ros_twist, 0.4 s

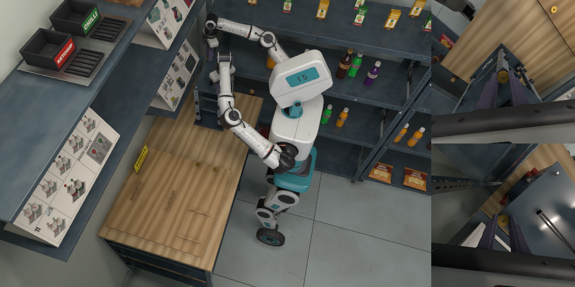R 603 -334 334, 9 -5 -100, -62 78 -9, 25. L 461 -102 333, 9 -6 -99, 59 81 1, 24. Base. Camera 77 1092 1727, 18 -52 -83, -95 -32 -1

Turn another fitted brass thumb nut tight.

right_twist: {linear: {x: -0.001, y: 0.000, z: -0.002}, angular: {x: -0.19, y: 0.11, z: 2.04}}
right_gripper: {position: 0.035}
left_twist: {linear: {x: 0.000, y: -0.001, z: 0.001}, angular: {x: -0.18, y: 0.10, z: 2.02}}
left_gripper: {position: 0.034}
cmd_vel: {linear: {x: 0.000, y: 0.000}, angular: {z: 0.000}}
